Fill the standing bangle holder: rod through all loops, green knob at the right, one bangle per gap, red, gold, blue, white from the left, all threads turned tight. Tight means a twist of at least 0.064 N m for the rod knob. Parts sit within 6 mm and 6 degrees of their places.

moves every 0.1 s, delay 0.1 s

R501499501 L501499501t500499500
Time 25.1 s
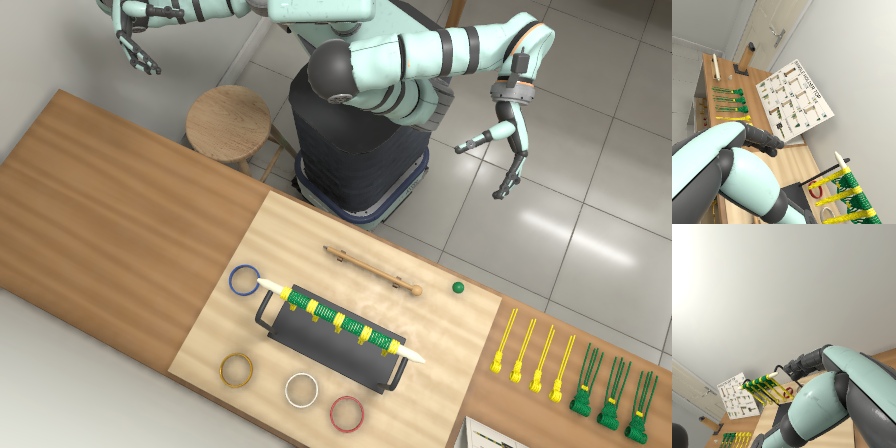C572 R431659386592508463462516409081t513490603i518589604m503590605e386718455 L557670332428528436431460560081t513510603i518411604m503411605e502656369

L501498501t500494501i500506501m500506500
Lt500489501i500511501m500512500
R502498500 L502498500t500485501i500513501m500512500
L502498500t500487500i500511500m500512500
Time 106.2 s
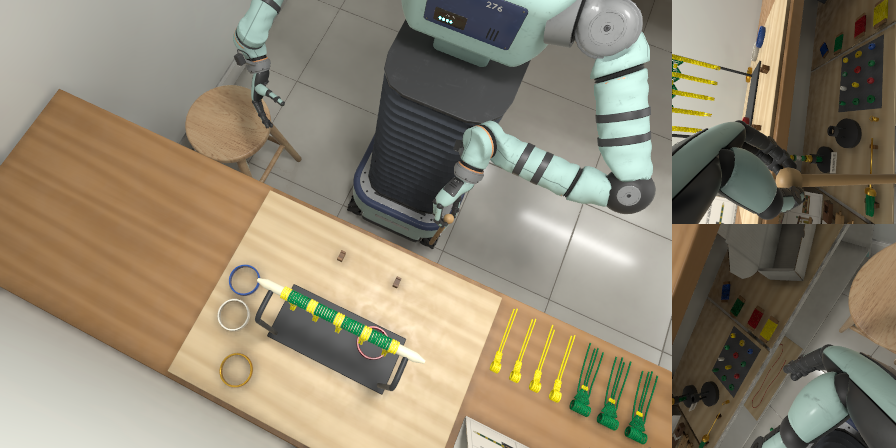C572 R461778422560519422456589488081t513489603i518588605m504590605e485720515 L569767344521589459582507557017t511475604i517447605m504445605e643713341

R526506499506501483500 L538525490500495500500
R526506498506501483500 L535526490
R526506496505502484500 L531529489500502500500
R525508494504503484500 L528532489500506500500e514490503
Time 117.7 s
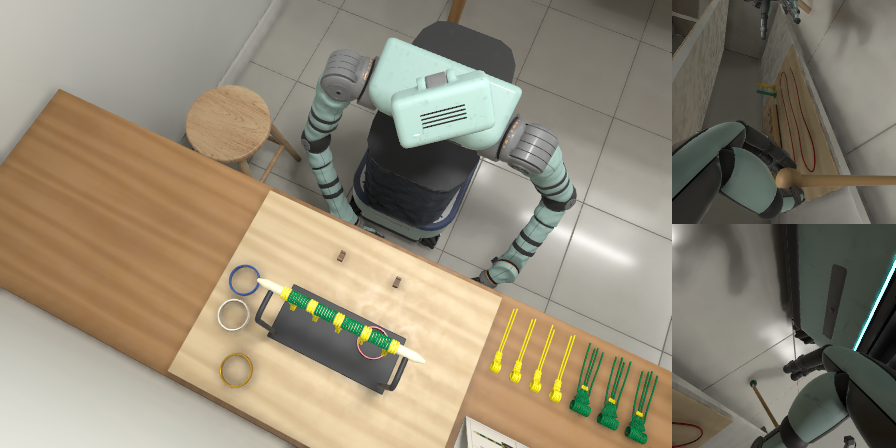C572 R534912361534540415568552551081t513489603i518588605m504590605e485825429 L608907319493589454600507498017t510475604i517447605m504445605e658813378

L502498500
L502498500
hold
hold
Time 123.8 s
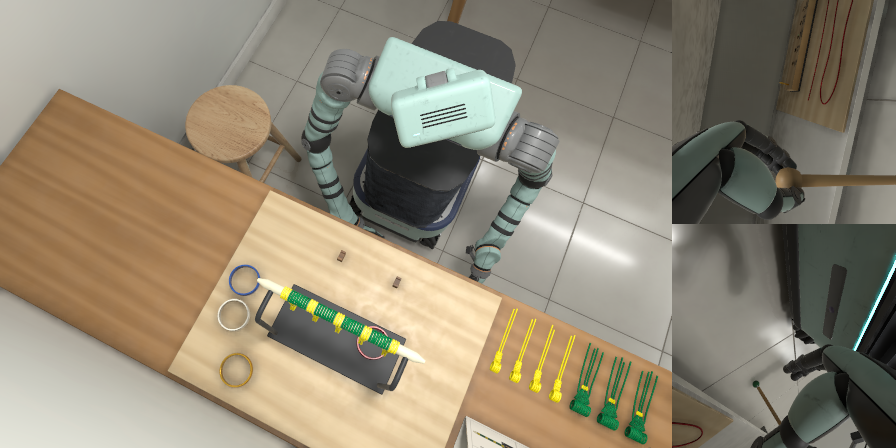C572 R534912361534540415568552551081t513489603i518588605m504590605e486825429 L614907318528589463568509573017t510475604i517447605m504445605e645819398

L499498500499487500500e484506506
L499498500499489500500
L499499500500492500500e494503498
L499498500500495500500
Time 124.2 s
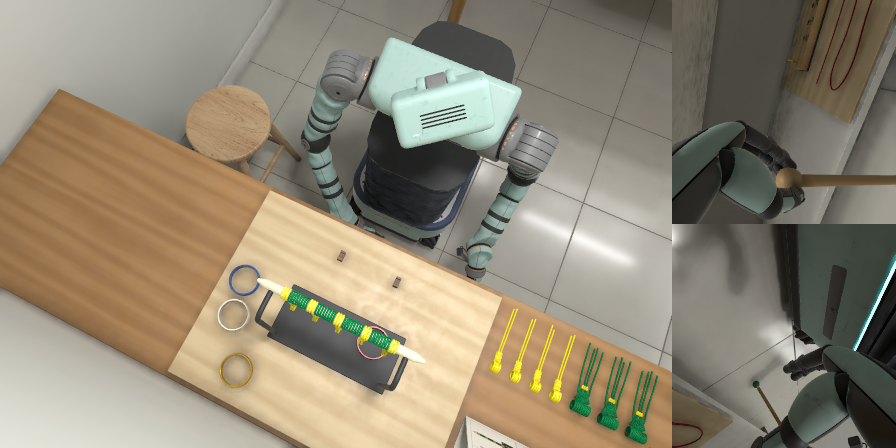C572 R534912362534540415568552551081t513489603i518588605m504590605e485825429 L614907318535588469553509585017t510475604i517447605m504445605e639822400

L500498500
hold
hold
hold
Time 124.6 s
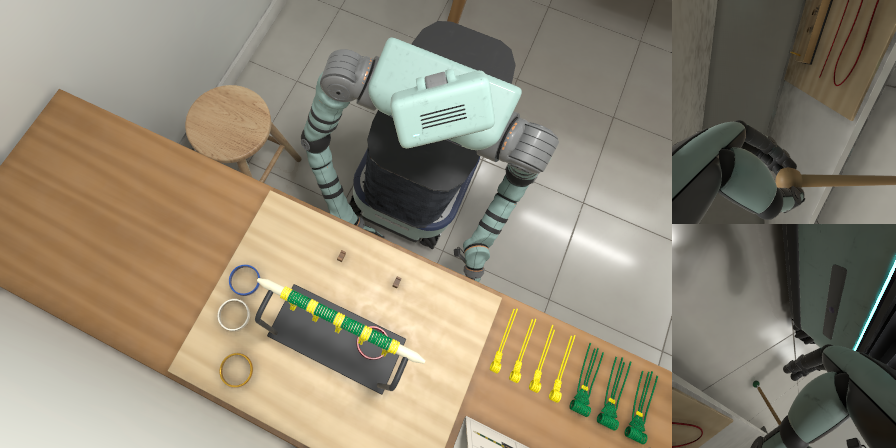C572 R534912362534540415568552551081t513489603i518588605m504590605e485825429 L614907318537588471549509587017t510475604i517447605m504445605e638822400

hold
hold
Le503500496
L500499500
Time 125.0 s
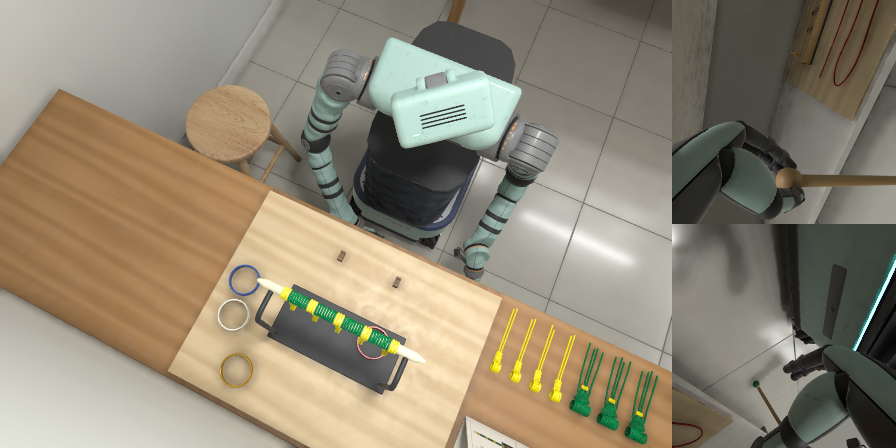C572 R534912362534540415568552551081t513489603i518588605m504590605e485825429 L614907318537588471549509587017t510475604i517447605m504445605e638822400

L500500500e504500494
Le504500493
hold
L500500500
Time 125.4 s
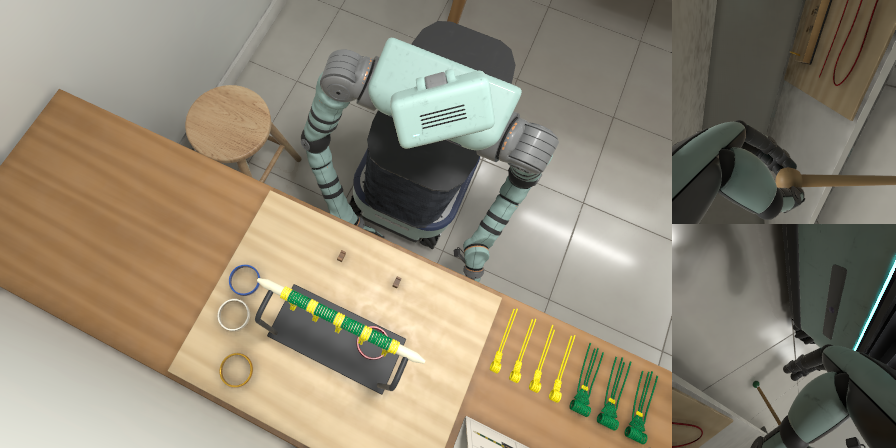C572 R534912361534540415568552551081t513489603i518588605m504590605e485825429 L614907318537588471549509587017t510475604i517447605m504445605e640822398

hold
hold
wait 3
L500499501500501500500
L500500501500504500500
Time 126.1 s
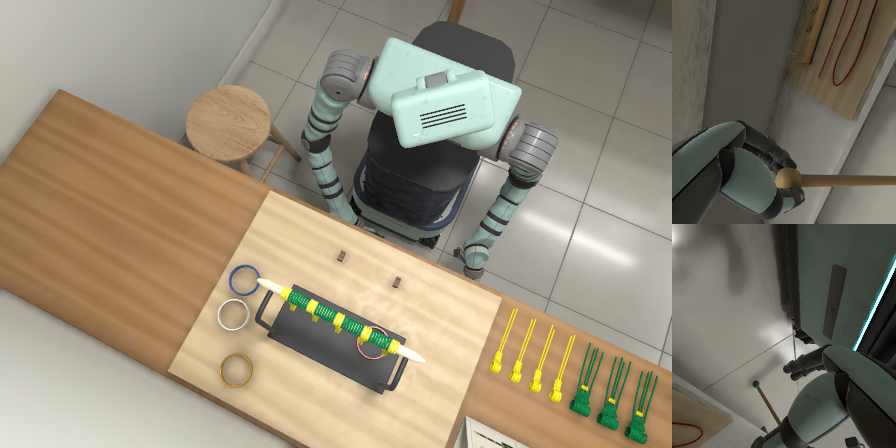C572 R534912362534540415568552551081t513489603i518588605m504590605e485825429 L614908318537588471549509587016t510475604i517447605m504445605e640822398

L501500501500508500500
L501499501500511500500
L501499500500514500500
L501499500500517500500
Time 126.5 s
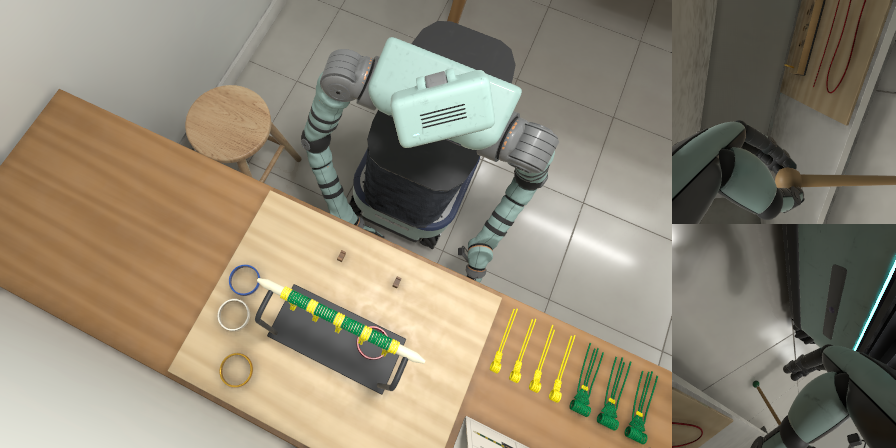C572 R534912362534540415568552551081t513489603i518588605m504590605e485825429 L614908318532588466560509579016t510475603i517447605m504445605e644820396

L502499501500518500500
L502499501500517501500
L502499501501517501500
L502499501501518500500
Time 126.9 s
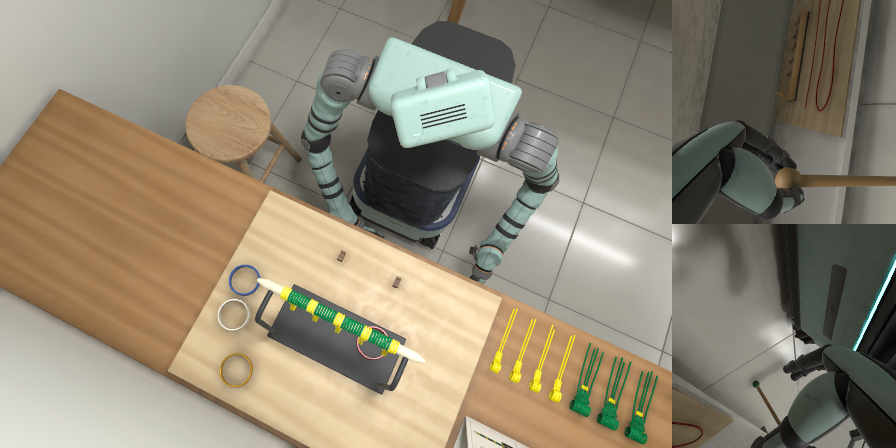C572 R534912362534540415568552551081t513489603i518588605m504590605e485825429 L614908318524588459577509563016t510475603i517447605m504445605e650818393

L501499501500518500500
L502499501500517500500
L502499501500517500500e498502496
L501499500500518500500
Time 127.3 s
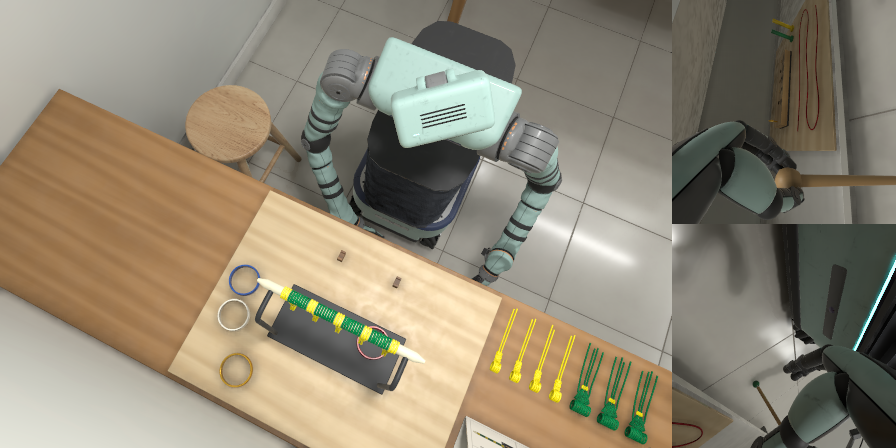C572 R534912362534540415568552551081t513489603i518588605m504590605e485825429 L615908319512589455591508541016t510475603i517447605m504445605e651817392

L501499500500517500500
L502499500500517500500
L502499500501518500500
L501499499501517500500
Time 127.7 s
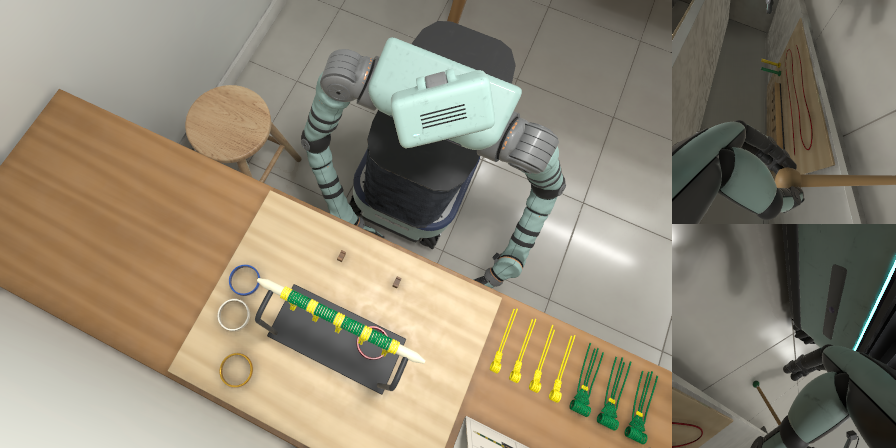C572 R534912362534540415568552551081t513489603i518588605m504590605e485825429 L615908319498589453599508512016t510475603i517447605m504445605e653817388

L501500500500517500500
L501500500500518500500
L502499500501518500500
L502499499501517500500
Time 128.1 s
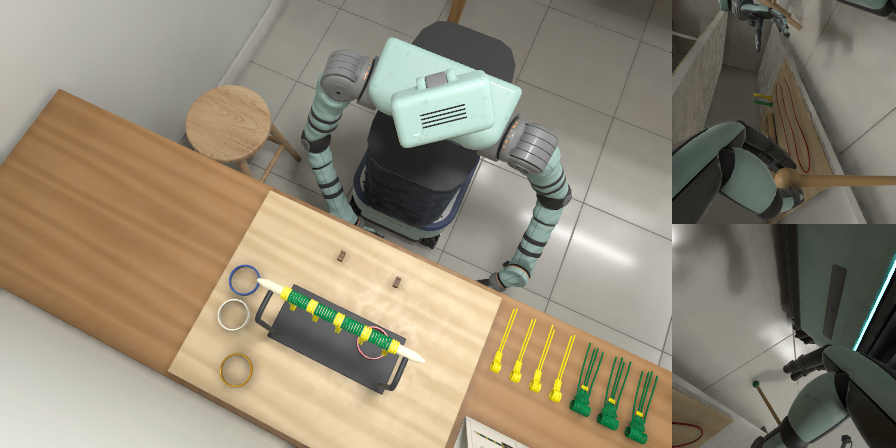C572 R534912362534540415568552551081t513489603i518588605m504590605e485825429 L615908319486589456599508485016t510475603i517447605m504445605e656815379

L501499499500517500500
L501499499500518500500
L501499499501518500500
L501499499501517499500
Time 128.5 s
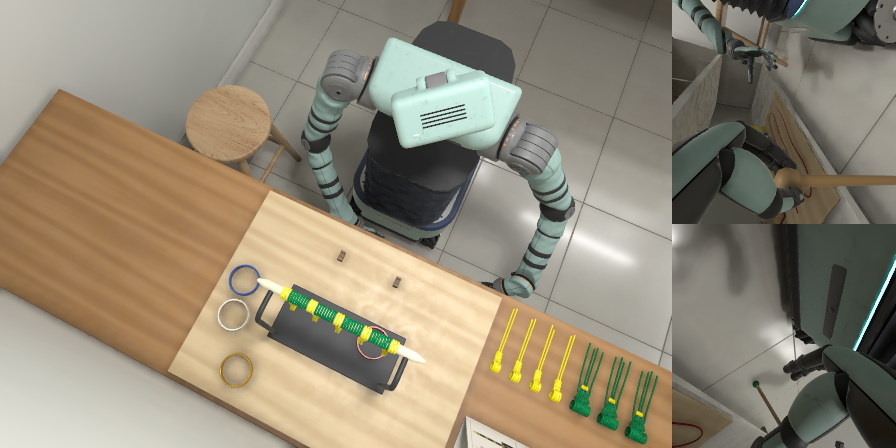C572 R534912362534540415568552551081t513489603i518588605m504590605e485825429 L615908319476589460592508463016t510475603i517447605m504445605e656814370

L500499500500517499500
L500499499500518500500
L500499499501518500500
L501499499501517499500
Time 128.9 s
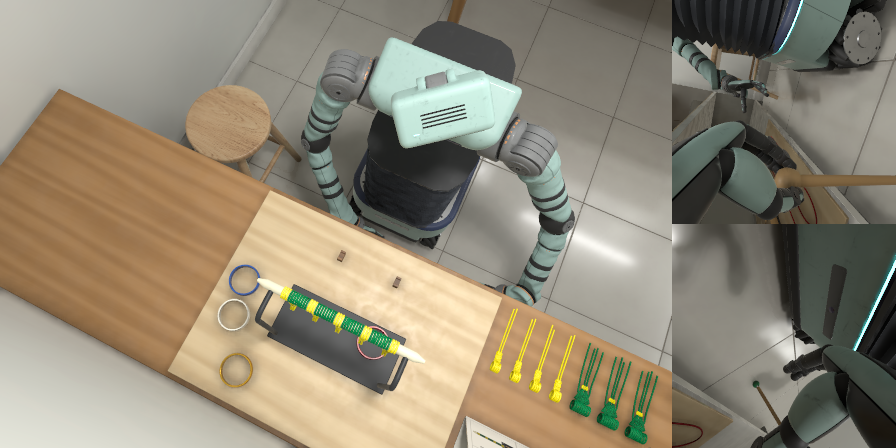C572 R534912362534540415568552551081t513489603i518588605m504590605e485825429 L615908318467589468579508440016t510475603i517447605m504445605e654812360

L501499499500515500500
L500499499500513500500
L499499500500510499500
L500499500500506499500
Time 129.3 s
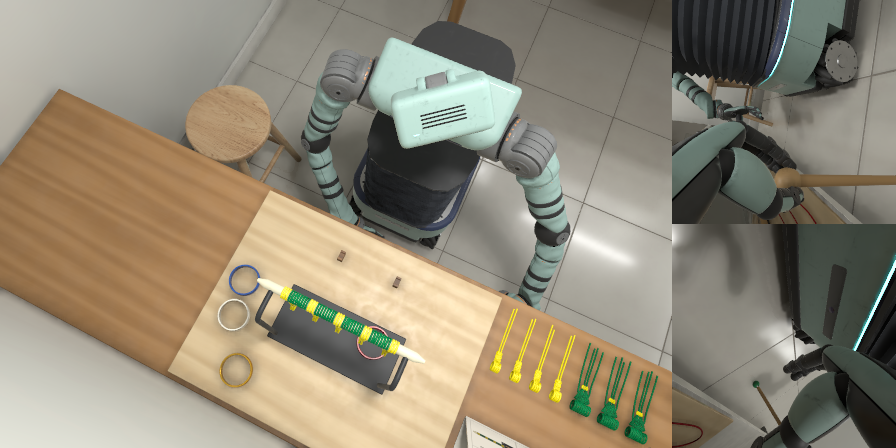C572 R534912362534540415568552551081t513489603i518588605m504590605e485825429 L616908318460589477563508423016t510475603i517447605m504445605e649812352

L500499500500503500500
hold
L499498501
hold
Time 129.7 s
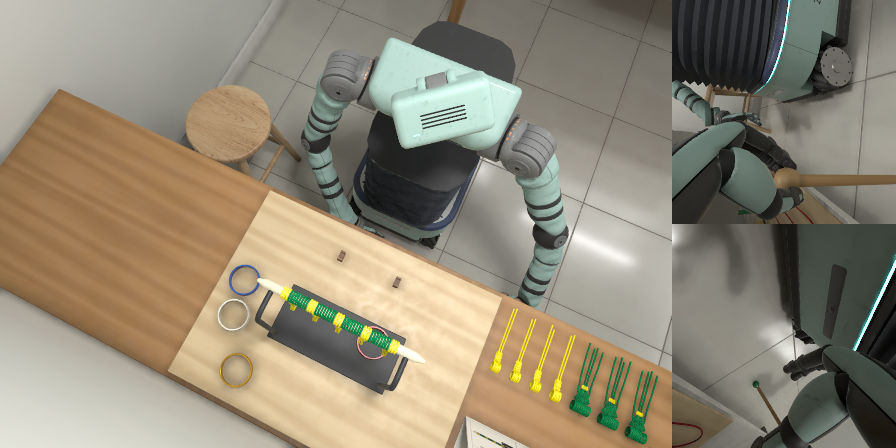C572 R534912362534540415568552551081t513489603i518588605m504590605e485825429 L616908318459589479559508419016t509474603i517447605m504445605e648812350

hold
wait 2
L500497501
hold
L499496501
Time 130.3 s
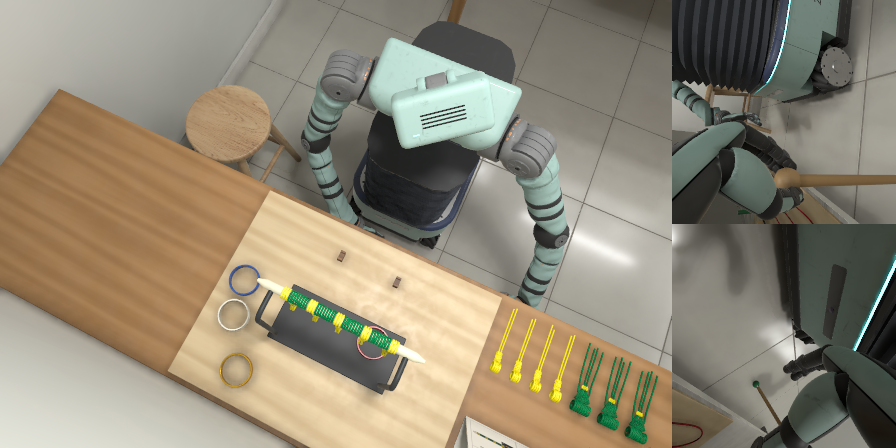C572 R534912361534540415568552551081t513489603i518588605m504590605e485825429 L616908318460589479559508419016t510475603i517447605m504445605e648811350

L499496501
hold
L500497500
hold
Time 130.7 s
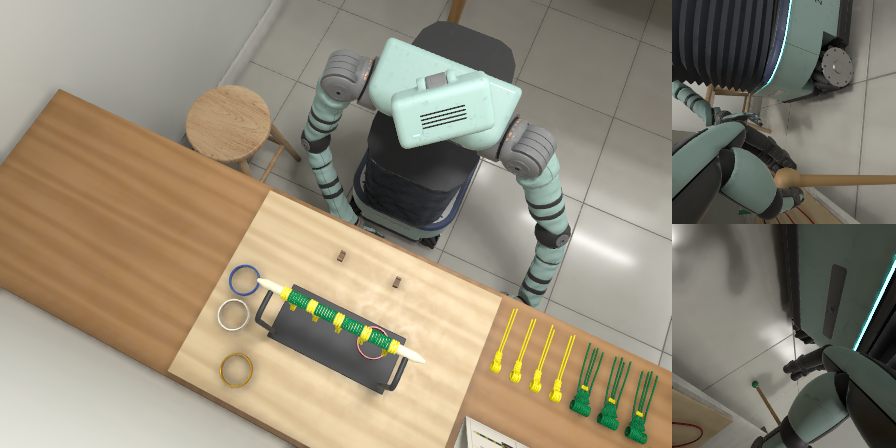C572 R534912361534540415568552551081t513489603i518588605m504590605e485825429 L616907318460589479559508419016t510475603i517447605m504445605e649811350

hold
hold
R498495503500501500500 L499495501500499500500
R496491505499502499500 L499493502
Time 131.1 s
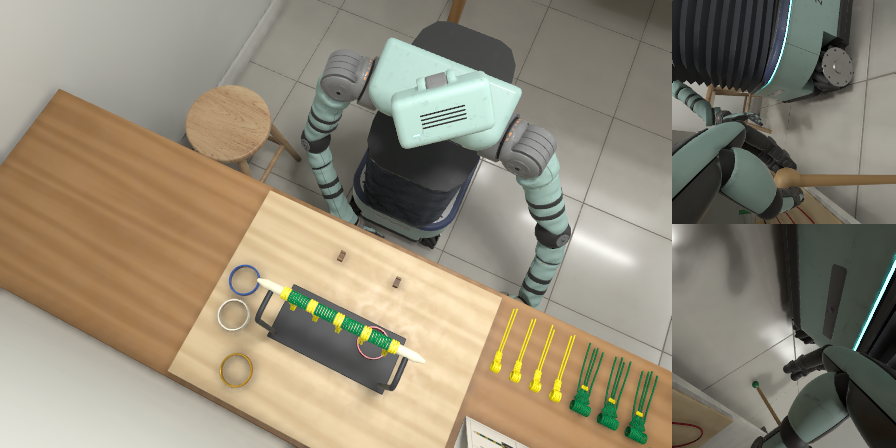C572 R534912362533540415568552551081t513489603i518588605m504590605e485825429 L616907318460589479559508420016t510475603i517447605m504445605e649811350

R493487509498504498500 L500491502500497499500
R489483512498506497500 L500488502500495499500
R487478515497507497500 L499486504500494500500
R485474518497508497500 L500485505499493500500
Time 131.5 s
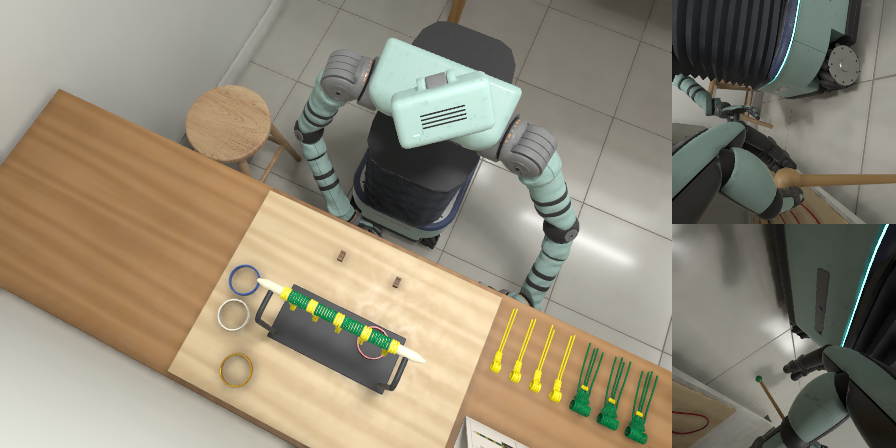C572 R531907365529538412572551546081t513489603i518588605m504590605e480823436 L615904319462590478562507422016t510475603i517447605m504445605e654809353

R484473519497509496500 L501486507499490500500e516496520
R484473518496509496500 L501489508500488500500e514498523
R484473518496509496500 L502492510500486500500
R485474518497509496500 L503493511500485500500
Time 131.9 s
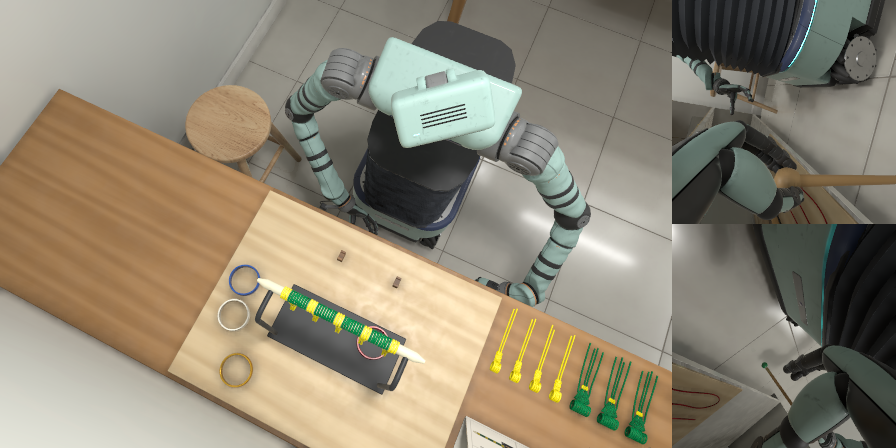C572 R523895373518532407581549533081t513489603i518588605m504590605e473818451 L616899321467590471575506434016t510475603i517447605m504445605e662807362

R486476516497508497500 L504493511500484500500
R488480514497507497500 L504494512500484501500
R492485510497505498500 L504494512499484501500
R495490506498503499500 L504494511499484500500
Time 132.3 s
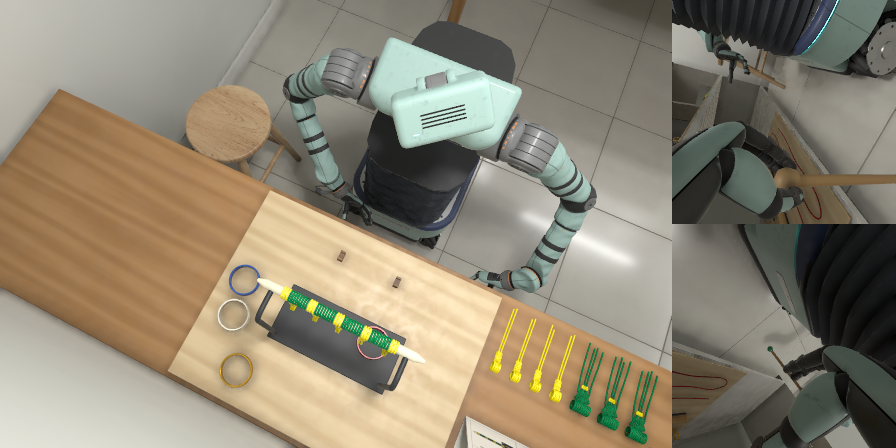C572 R517886380509529405586546522081t513489603i518588605m504590605e472813465 L618897326474590465589507454016t510475603i517447605m504445605e667805373

R497495503 L504494511500484500500
L504494512500485500500
L503493512499485500500
L503493511499484500500
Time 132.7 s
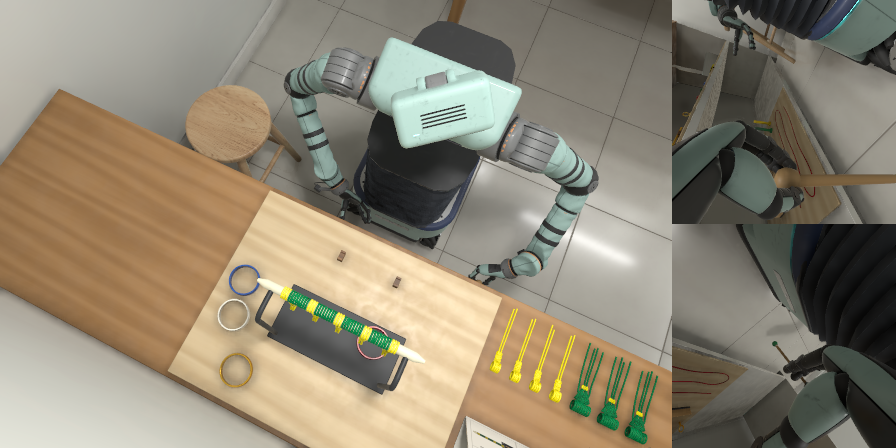C572 R516884381508528404587546520081t513489603i518588605m504590605e473811469 L620894331484590459597506476016t510475603i517447605m504445605e670804385

L504494511500484501500
L504494511500484501500
L503494511499484500500e495498527
L503494511499484500500e494498526
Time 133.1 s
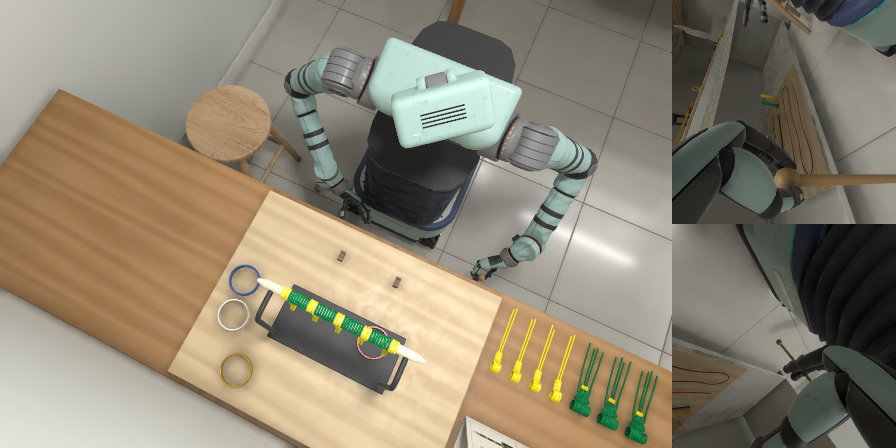C572 R516884381507528404587546520081t513489603i518588605m504590605e473811469 L622892335493590457600507498016t510475603i517447605m504445605e670802397

L504494511500484500500e495497523
L504494511500484500500
L503494510500485500500
L503494511500485500500e496495518
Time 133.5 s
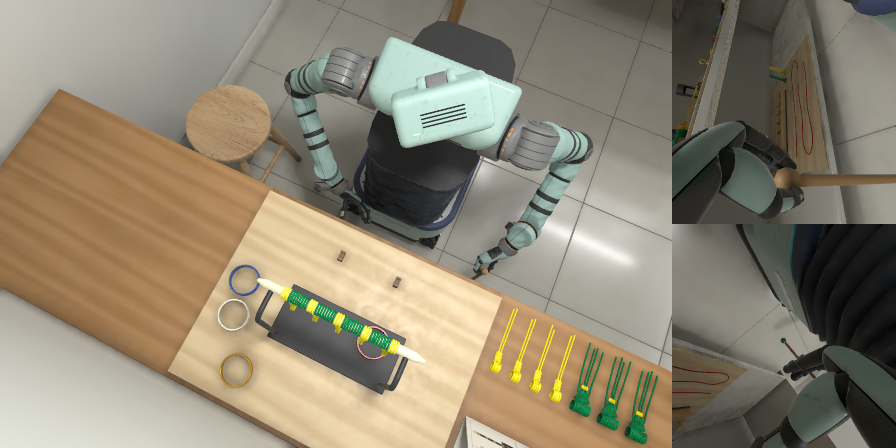C572 R516884381507528404587546520081t513489603i518588605m504590605e473811469 L624890340505590457597507525016t510475603i517447605m504445605e668800408

L503494511499484500500e490498523
L503494510499484500500e477503532
L503494510500485500500e465506539
L504494511500485500500e459506538
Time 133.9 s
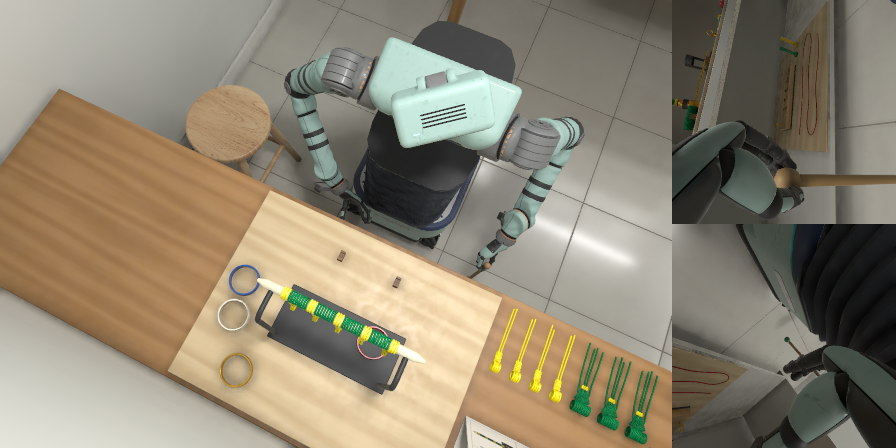C572 R516884381508528404587546520081t513489603i518588605m504590605e473811469 L626888344515590459588507547016t510475603i517447605m504445605e663799419

L504495510500486500500e461505531
L503496508500488500500e466503523
L503497506500491499500e475502515
L502497504499494499500e483501509
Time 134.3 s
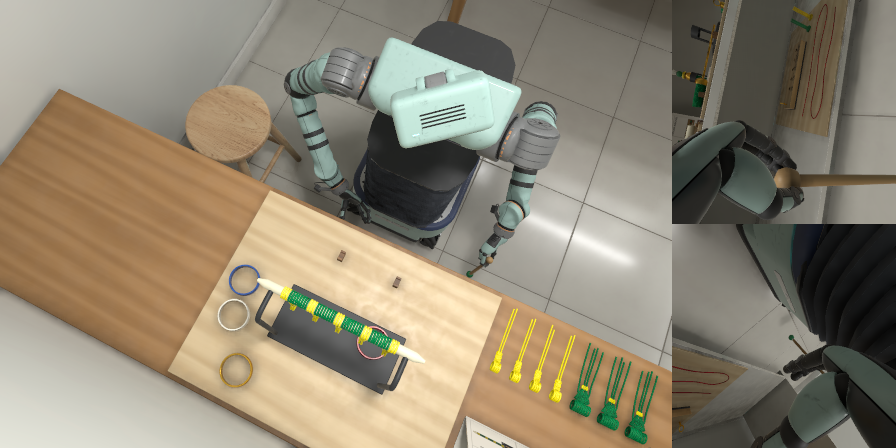C572 R516884381508528404587546520081t513489603i518588605m504590605e473811469 L627886348522590463578507562016t510475603i517447605m504445605e647801432

Le491501504
L500499501500499500500
hold
hold
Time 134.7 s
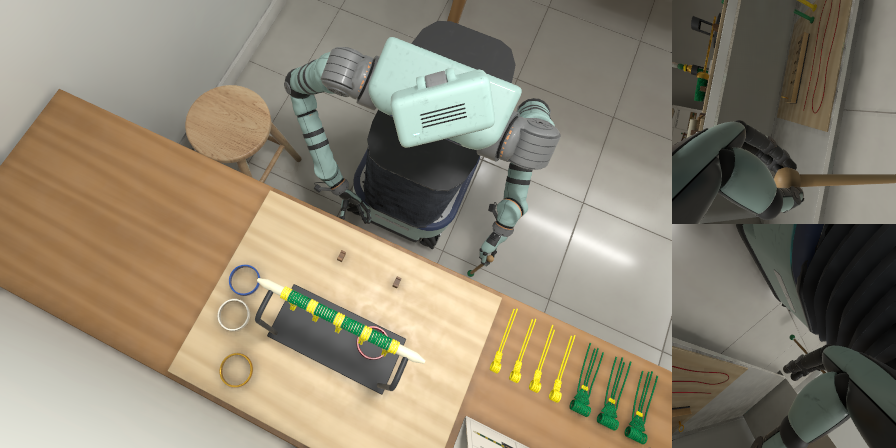C572 R516884381508528404587546520081t513489603i518588605m504590605e473811469 L628886349525590464574506567016t510475603i517447605m504445605e642801435

R500498500 L500498500
R500495500499500500500 L500495499
R500490499e504493501 L500491499e501495500
R500485499e505486499 L500486499499500501500e503489499
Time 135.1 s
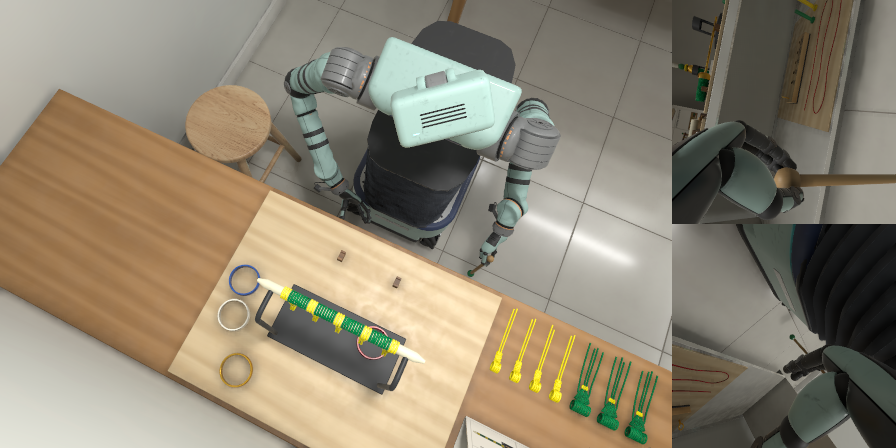C572 R516883381508527404587546520081t513489603i518588605m504590605e473811469 L627885349525590464574506567016t510475603i517447605m504445605e641801435

R500480499499500500500e506481499 L500481499e500486500
R500478500e504479499 L500478500e497484502
R500474500e501476499 L500474500500500500500e494483505
R500473499e501475499 L500474500e494482505
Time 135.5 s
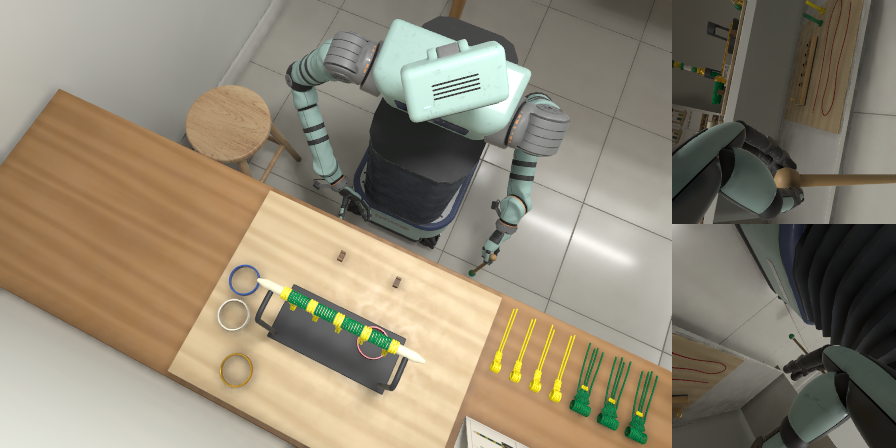C572 R515875380507526404587546519081t513489603i518588605m504590605e475803469 L627877348524590463574508567016t510475603i517447605m504445605e642795436

R500476500e503476499 L500476501e496482503
R500478500e505477499 L500478501e497482502
R500478500e506478500 L500479500e497483501
R501478501e506478500 L500479500e497483501
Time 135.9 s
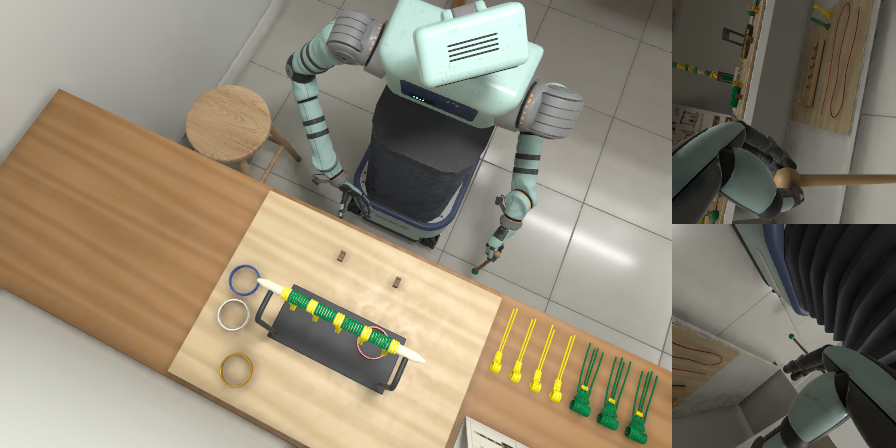C572 R515863380507526404587546519081t513489603i518588605m504590605e476792469 L627866348524590463574508567016t510475603i517447605m504445605e640787437

R501478501e505478500 L501478501e497482502
R500479500e505479499 L501479501e498482501
R500481500e506479499 L500481501e499483500
R501480500e506479499 L500479500e498482501
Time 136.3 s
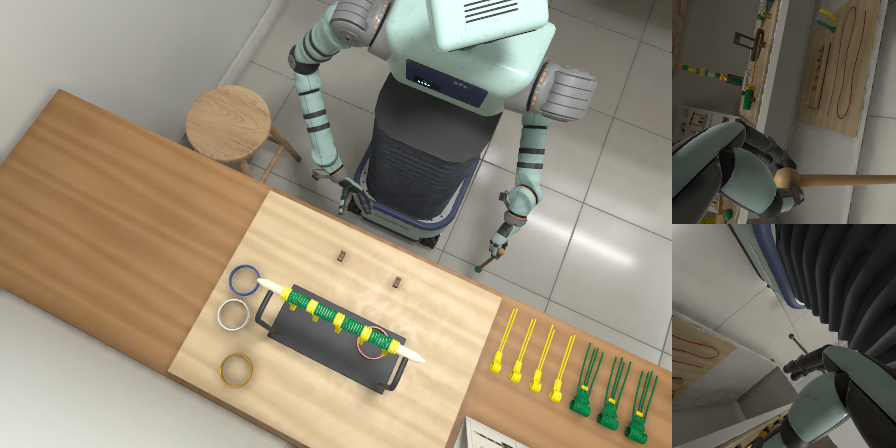C572 R515855380507526404587546519081t513489603i518588605m504590605e479783470 L627858348524590463574508567016t510475603i517447605m504445605e640779438

R500480501e506479499 L501479501e498482501
R500479501e505478500 L501479501e498482501
R501480501e505479499 L500480501e499482500
R501480501e505479499 L500480501e499482500
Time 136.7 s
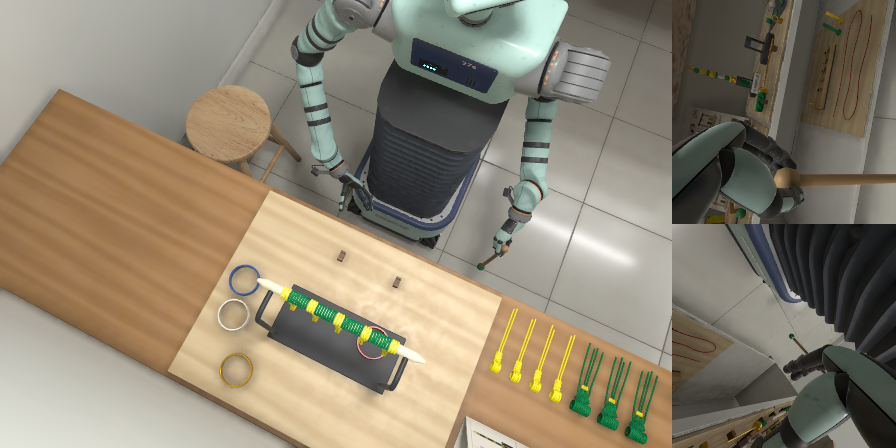C572 R515846380508526404587546519081t513489603i518588605m504590605e482773470 L627848348524590463574508567016t510475603i517447605m504445605e639770439

R500480501e505479500 L500480501e499482501
R501480501e505479500 L500480501e499482501
R501479501e505479500 L501479501e500482501
R500479501e504479500 L501479501e503481500
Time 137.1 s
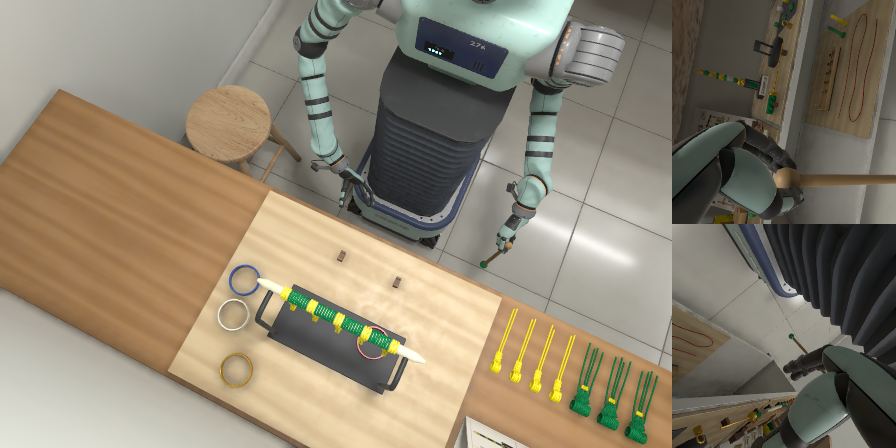C572 R516837380508526404587546519081t513489603i518588605m504590605e484764469 L627839348524590463574508567016t510475603i517447605m504445605e639762439

R500480501e505479500 L501480501e505481500
R501480501e505480500 L501480501501500499500e503481500
R501480501501500500500e505480500 L501479501e501481501
R501482502e506481499 L501482501e501482500
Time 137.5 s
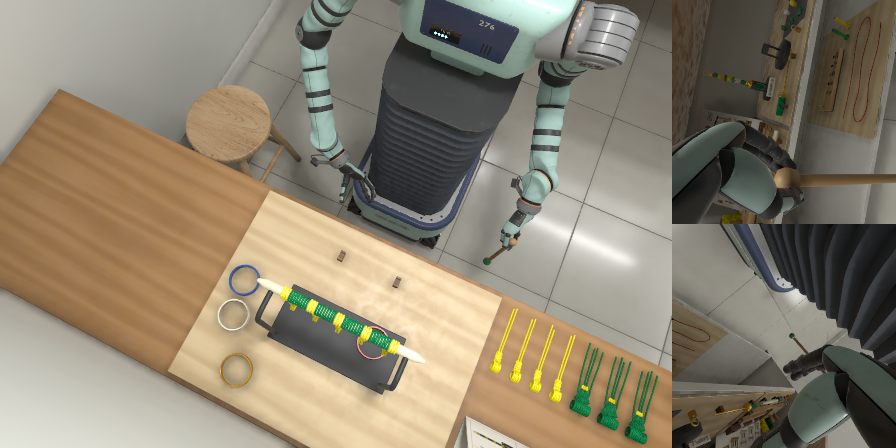C572 R516829380508526404587546519081t513489603i518588605m504590605e486755470 L627831348525590463574507567016t510475603i517447605m504445605e641754439

R501486501e509482497 L500486501e502483497
R501491501e508488497 L500491501e501488498
R500496501e503495499 L501496501e500495499
Re499500501 Le499500501
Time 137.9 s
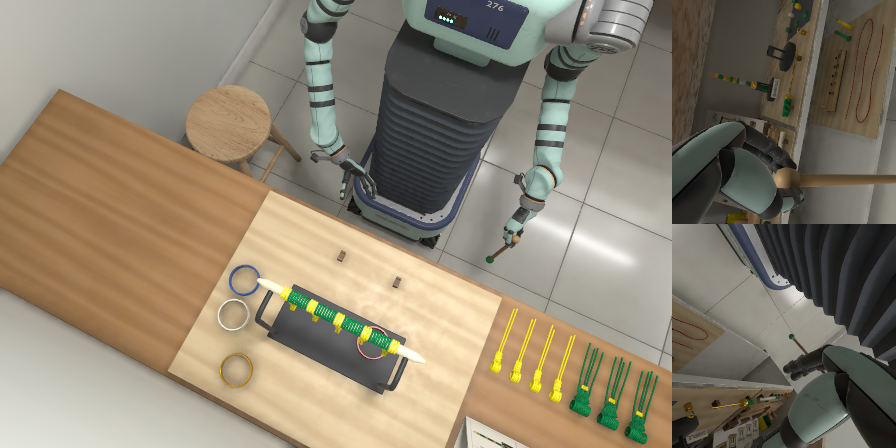C572 R516824381508527404587546520081t513489603i518588605m504590605e490748469 L628826349525590464574506567016t510475603i517447605m504445605e641747438

hold
hold
hold
R497495502499499502500t500507502i500498501m500498500 L502500499
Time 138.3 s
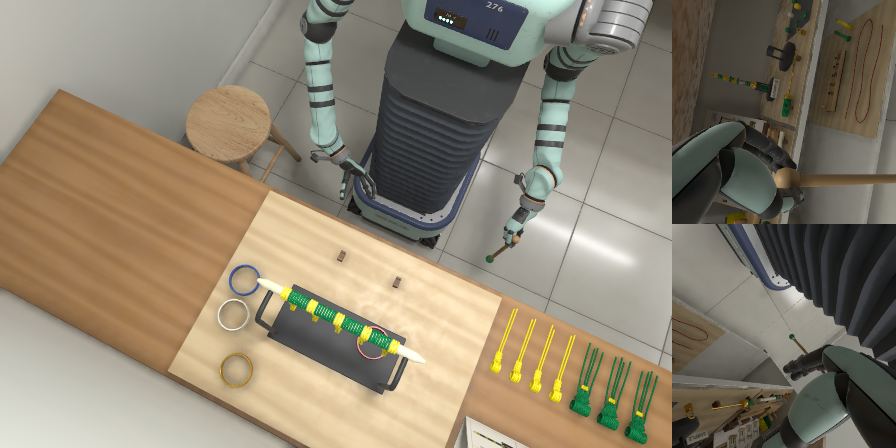C572 R516824381508527404587546520081t513489603i518588605m504590605e490748469 L628826349525590464574506567016t510475603i517447605m504445605e641747439

R493491504498497505500t500513502i500492501m500492500 L503502498
R487485506497495509500t499516501i500488501m500488500 L504506497500501500500
R482479508495493513500i500489500m500488500 L505509496
R476473511493491517500t500509499i500490499m500488500 L507513495501501500500
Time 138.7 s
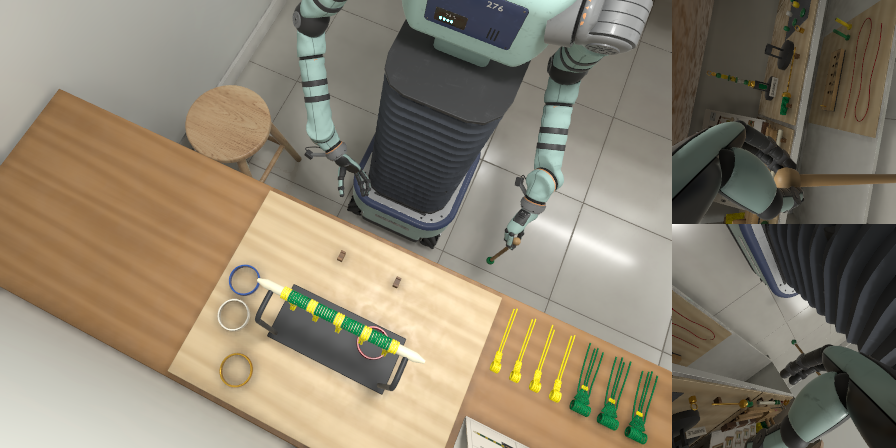C572 R512820383510525404580555523064t513503605i518578606m504580605e485746471 L629829348525590463575506566016t510475603i517447605m504445605e643747436

R471468514491489519500i500490500m500488500 L509516493501501501500
R468465515490488521500t500506500i500496500m500493500 L509517492500502501500
R467463515491488523500t500505500i500495500m500495500 L509518491
R466462516491488524500t500503500i500498500m499500500 L510518492
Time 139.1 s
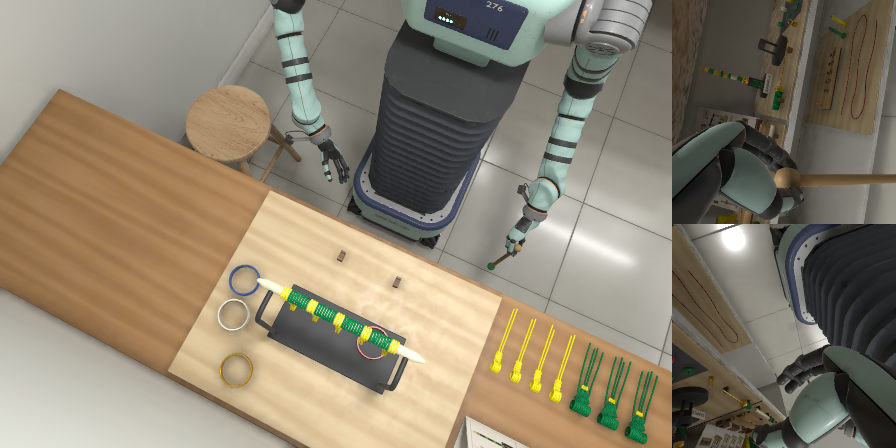C572 R499806389520517404555579526045t513511604i518568606m504568605e471734480 L632837345523590463576507565016t510475603i517447605m504445605e652748427

R466462516491488523500t500506500i500495500m500498500 L512518493501500500500
R466462517492488523500t500500501i500499500m500499500 L514515493501498500500
R466462519492489523500t500504500i500497500m500497500e483458519 L511509491501495500500
R466462521493489522500t500498500i500501500m500499500e487457520 L506505492501492500500
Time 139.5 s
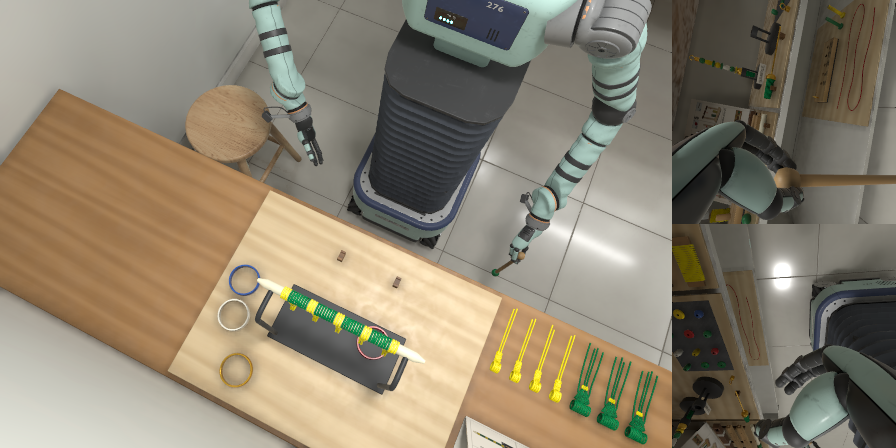C572 R484790396531515406519596522039t513514605i518565605m504567605e458715486 L638845341525590464575506566016t510475603i517447605m504445605e664744407

R467462522494489522500 L504502492500489500500
R468462522494490522500t500498500 L503499491500486500500e475512516
R468462523495491521500 L503496491500484500500e473512517
R469463523496492520500e492439499 L503495492500483500500e480508510
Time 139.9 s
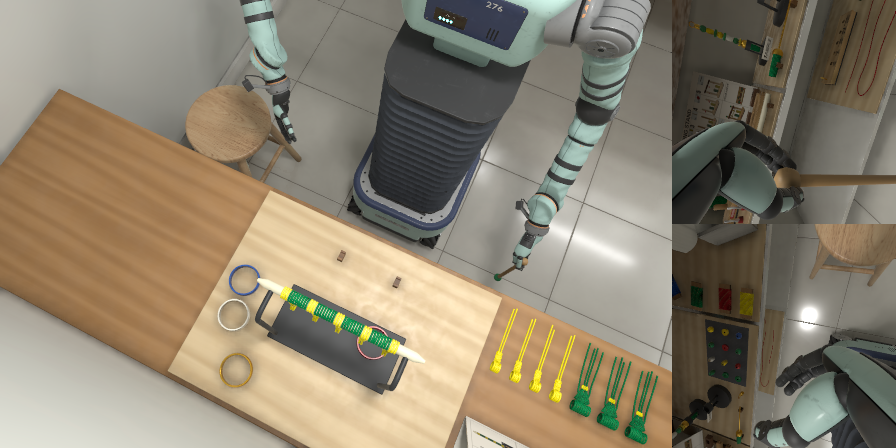C572 R469774406540520411484598514040t513513605i518565605m504566605e452694494 L639845337530590470561506579016t510475603i517447605m504445605e657748409

R470464522496492520500e494437490 L502495492500483499500e489504502
R473464518494492519500 L501492492500486499500e497502500
R478464511492492517500 L499487491500491500500e503500500
R485467500488491515500 L497481491500497500500
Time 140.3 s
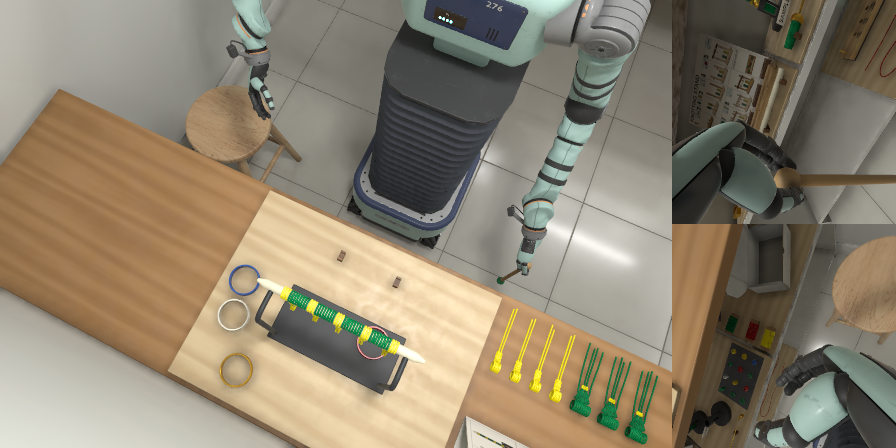C572 R457759415544526414455589504040t513513605i518566605m504566605e450668491 L640843333536590477542506590016t510475603i517447605m504445605e651750410

R492470489485490513500 L495476491500503500500
R500473477482489510500 L492471491500509500500
R507476467479487507500 L489466491500514500500
R512479462479487505500 L488464491500517500500
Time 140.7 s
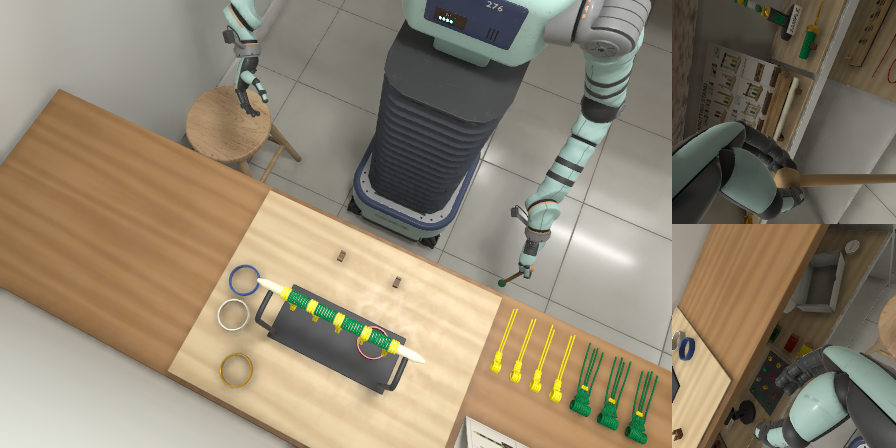C572 R455747408555514417442578475040t513513605i518566605m504566605e451661488 L637832329535590474549506587016t510475603i517447605m504445605e660747409

R514482460480487504500 L488463491500518501500
R513485464482489503500 L488462492500519501500
R511488471485491502500 L487462493500519501500
R508491479489493502500 L485463494500519501500
